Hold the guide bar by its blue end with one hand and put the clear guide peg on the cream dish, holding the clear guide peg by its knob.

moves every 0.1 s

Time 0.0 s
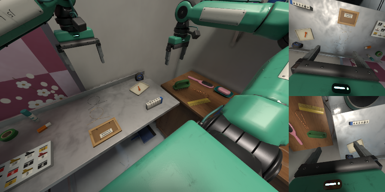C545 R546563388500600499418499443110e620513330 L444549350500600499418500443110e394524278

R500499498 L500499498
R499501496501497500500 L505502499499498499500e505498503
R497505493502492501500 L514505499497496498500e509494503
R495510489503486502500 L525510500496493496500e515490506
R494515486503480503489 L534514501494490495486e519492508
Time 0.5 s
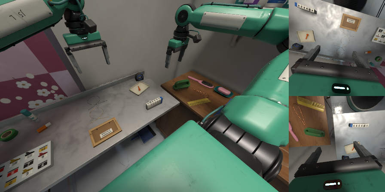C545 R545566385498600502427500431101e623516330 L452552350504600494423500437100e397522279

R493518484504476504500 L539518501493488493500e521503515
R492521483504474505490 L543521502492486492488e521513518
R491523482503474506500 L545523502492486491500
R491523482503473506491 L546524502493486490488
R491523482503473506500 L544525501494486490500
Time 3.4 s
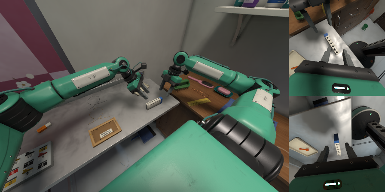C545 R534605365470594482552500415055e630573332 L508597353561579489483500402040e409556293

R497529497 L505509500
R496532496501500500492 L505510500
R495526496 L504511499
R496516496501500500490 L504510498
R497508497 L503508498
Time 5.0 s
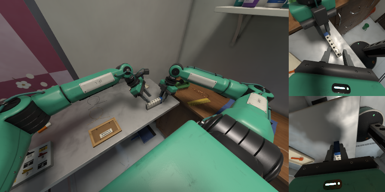C545 R532620364471594482552500415020e630580331 L511604353561579489483500402040e412561294

L504512497501500500496
R500499499 L505513497
L504510498500500500493
L503506499
hold
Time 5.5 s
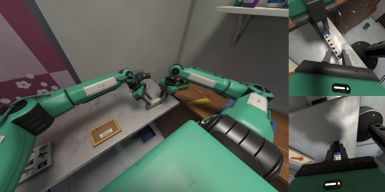C545 R532620364471594482552500415020e630580331 L513610353561579489483500402032e413564294

L500500498
L499499498500500500468
hold
hold
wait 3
L500494499
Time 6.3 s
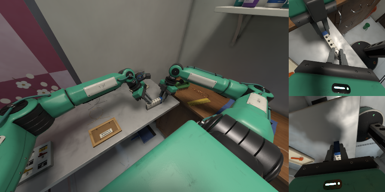C545 R532620364471594482552500415020e630580331 L513610353561579489483500402015e413564294

L500489499
L500483498
L500480498
L500479499
L500479499
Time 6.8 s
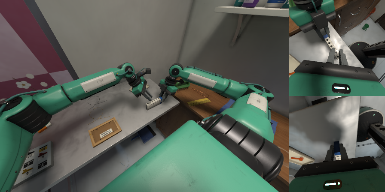C545 R532620364471594482552500415020e630580331 L514603353560579489483500402015e413560295

L500481499
L499483499501501500500
L494488498501504503500
L489492499501508507500
L483493501503512510500
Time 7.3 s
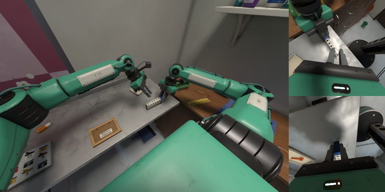C545 R532620364471594482552500415020e630580331 L511595353556582487477500403015e414554295

L477492503504515513500
L473492507506518515500
L473493511507520516500
L473494515509520517500
L475496517510520516500
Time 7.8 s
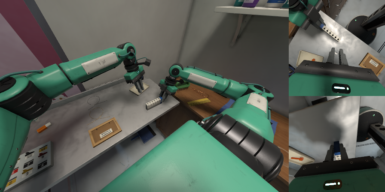C545 R532620364471594482552500415020e630580331 L498592358527595483446500416015e423544297

L476498519511520515500
L478501521512520514500
L481502523513520513500
L483504525514520512500
L485506526515520510500
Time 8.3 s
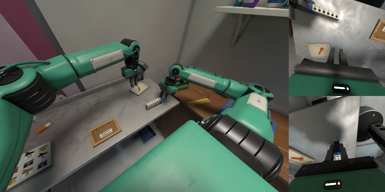C545 R532620364471594482552500415020e630580331 L487593371500600500419500441015e430538297

L487508526516520509500
L490511526517520508500
L493513525517520507500
L496517524517520506500
L499519523518520504500
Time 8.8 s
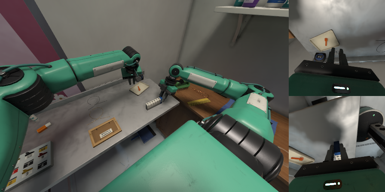C545 R532620364471594482552500415020e630580331 L483599384491596528404500471015e427539297

L501521521518520502500
L503523517518520501500
L505524512516519500500
L506522507514517499500
L504518502511513499500
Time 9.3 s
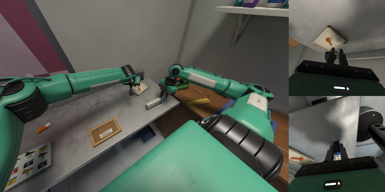C545 R532620364471594482552500415020e630580331 L484612394505581559400500510015e419546296

L502514499509509499500e491509498
L501507498505505499500
hold
hold
hold
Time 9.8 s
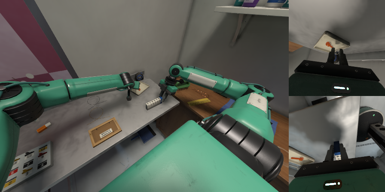C545 R532619364471594482552500415020e630579331 L485616395512575565402500518015e416548295

L499506501500499500500
L498514502
L498515501500499499500
L499510499
L499504499
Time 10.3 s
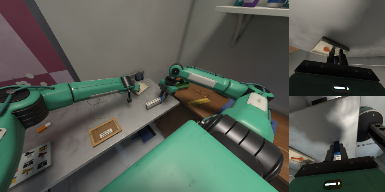C545 R532619364471594482552500415020e630579331 L484622396511575565401500517015e417552296

hold
hold
L500499498
hold
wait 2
L500499499500500500511
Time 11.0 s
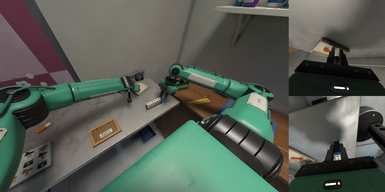C545 R532619364471594482552500415020e630580331 L484622396511575565401500517015e417552296

hold
L500499498
hold
R500499499500500500535 L499496498
L499490498
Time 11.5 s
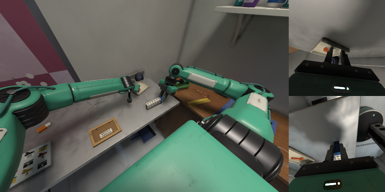C545 R532619364471594482552500415020e630580331 L484622396511576564401500517026e417552296

R501496499 L499482496500500500514
R503490500 L499473492
R507477502 L498465487
R510462504 L497460484
R512452505 L496459481
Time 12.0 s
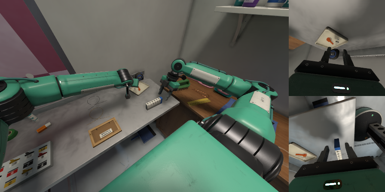C545 R534610366471594482552500415055e631575331 L483607391511576565401500517040e412542293

R513449506 L497459480
R512452505 L497464481500500501500
R509457504 L497470483
R506470502 L498480488
R503486500
